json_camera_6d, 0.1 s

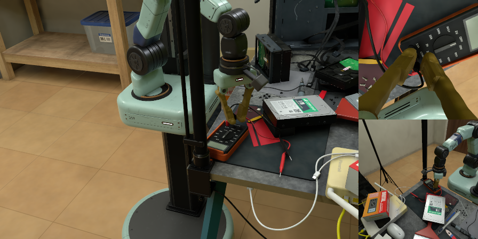R 134 -7 907, 9 87 48, -95 22 -21, 8. Camera 541, -8 -85 -53
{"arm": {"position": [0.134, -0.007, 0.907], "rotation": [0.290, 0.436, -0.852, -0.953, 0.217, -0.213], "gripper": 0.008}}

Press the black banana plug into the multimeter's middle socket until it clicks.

{"arm": {"position": [0.134, -0.006, 0.907], "rotation": [0.292, 0.433, -0.852, -0.952, 0.219, -0.215], "gripper": 0.008}}
